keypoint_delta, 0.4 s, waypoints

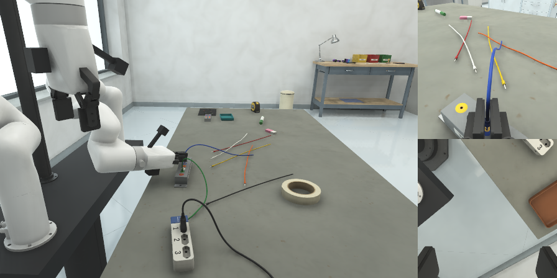R -231 131 471, 0 100 0, 76 0 -65, 89. L -98 384 884, 77 22 59, 61 0 -79, 5. Camera 446, 0 34 94, 100 -1 0

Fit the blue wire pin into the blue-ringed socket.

R500500500 L497504498497502501503502494
